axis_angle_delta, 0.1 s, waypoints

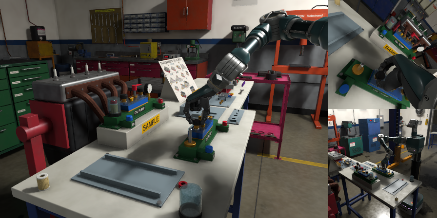R 505 -136 106, 0 0 -100, 100 0 0, 25, tips 15 25 125, 24 65 125, 6 64 126, -10 41 66, -22 39 60. Base. Camera 268 651 392, 41 -87 -28, -91 -42 -1

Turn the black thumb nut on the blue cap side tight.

position: 0.0 0.1 0.0; rotation: 0.40 0.36 -0.84 0.2; gripper: 0.8; thumb: 0.1 1.4 -0.3; index: -0.1 -0.4 -0.1; middle: 0.0 -0.6 -0.2; ring: 0.0 0.0 -0.2; little: 0.1 0.0 -0.1
base: 0.0 0.0 0.0
